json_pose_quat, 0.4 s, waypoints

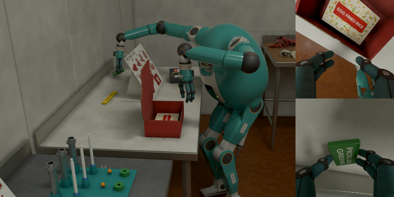R 510 -626 861, 16 -3 -99, 23 97 1, 53, tips 0 -36 145, 12 37 147, -12 32 146. L 422 305 941, -1 0 -100, 0 -100 0, 49, tips 0 34 145, 12 -33 146, -12 -32 147. Base. Camera 1132 1757 1548, -31 -88 -35, -94 35 -5
{"right": {"position": [0.510, -0.626, 0.861], "rotation": [0.083, 0.114, 0.990, -0.007], "gripper": 0.053, "thumb": [0.000, -0.036, 0.145], "index": [0.012, 0.037, 0.147], "middle": [-0.012, 0.032, 0.146]}, "left": {"position": [0.422, 0.305, 0.941], "rotation": [0.001, -1.000, -0.001, 0.006], "gripper": 0.049, "thumb": [0.000, 0.034, 0.145], "index": [0.012, -0.033, 0.146], "middle": [-0.012, -0.032, 0.147]}, "base": [0.000, 0.000, 0.000]}

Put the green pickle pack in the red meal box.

{"right": {"position": [0.511, -0.583, 0.955], "gripper": 0.038, "thumb": [0.000, -0.029, 0.145], "index": [0.012, 0.027, 0.145], "middle": [-0.012, 0.028, 0.146]}, "left": {"gripper": 0.050, "middle": [-0.012, -0.032, 0.146]}}
